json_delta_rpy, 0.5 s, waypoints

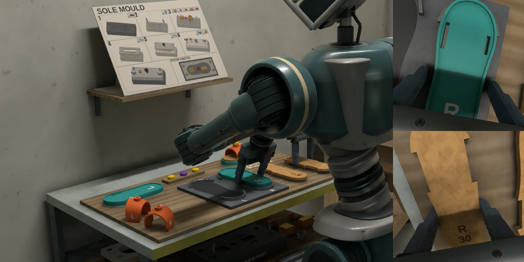R 442 -317 38, 0 0 -100, -1 100 0, 60. L 429 -58 44, 40 0 -92, 1 -100 1, 88. Base. Camera -908 1208 661, 76 -60 -25, -63 -77 -4

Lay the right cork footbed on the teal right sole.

{"right": {"position": {"x": -1.7, "y": 37.1, "z": 23.8}, "rotation": {"roll": 0.1, "pitch": -0.5, "yaw": -25.5}, "grip": 0.49}, "left": {"position": {"x": 27.9, "y": 43.2, "z": 42.3}, "rotation": {"roll": 0.3, "pitch": -1.1, "yaw": 11.8}}}
